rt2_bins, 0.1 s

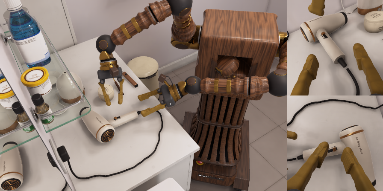R 483 -430 133, 55 22 -80, 36 -93 0, 26. L 430 -334 69, 36 -87 -34, -92 -39 1, 68. Camera 1111 -104 874, -66 -22 -72, -25 97 -7

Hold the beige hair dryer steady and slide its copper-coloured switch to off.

0 128 128 128 128 128 128 188 128 128 128 128 128 128 82
